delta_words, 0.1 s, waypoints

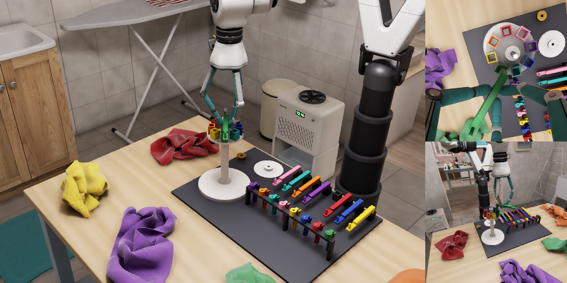R 35 549 948, 0 100 -5, 100 0 -5, 12, tips 0 -14 199, 9 6 199, -10 6 198. Base. Camera 803, 0 54 84, 100 0 0

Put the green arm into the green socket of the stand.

R left 1 down 6 near 1 cw 1 tipleft 2 close 12t500509498i499494499m500494499 B500500500
